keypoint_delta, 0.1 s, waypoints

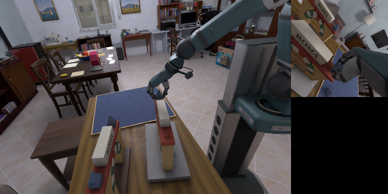R 31 356 568, 0 99 16, -100 1 -8, 25, tips 16 26 124, 21 66 125, 5 66 125. Base. Camera 589, -5 53 85, 100 9 0

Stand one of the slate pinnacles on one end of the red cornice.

R500499500485501499515501501t500511497i500493498m500495498 B500500500
